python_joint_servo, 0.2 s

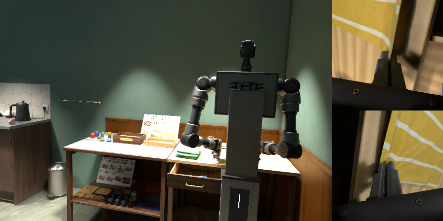R joints -19 4 -22 103 -5 -48 -96, 361 -86 830, 51 32 -80, 68 41 60, 2. L joints -17 13 -39 104 29 -46 -85, 360 142 830, 61 -10 -79, -78 11 -61, 2. Torso joints 940. Base. Camera -1502 104 1423, 96 25 -12, 26 -97 3
right.servo_j([-0.328, 0.070, -0.376, 1.801, -0.095, -0.830, -1.667])
right.gripper.move(0.002)
left.servo_j([-0.291, 0.226, -0.678, 1.819, 0.498, -0.802, -1.482])
left.gripper.move(0.002)
torso.move(0.940)
base.move(0.000, 0.000, 0.000)

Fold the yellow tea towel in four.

right.servo_j([-0.321, 0.069, -0.381, 1.797, -0.064, -0.840, -1.687])
right.gripper.move(0.003)
left.servo_j([-0.282, 0.204, -0.693, 1.807, 0.553, -0.798, -1.530])
left.gripper.move(0.012)
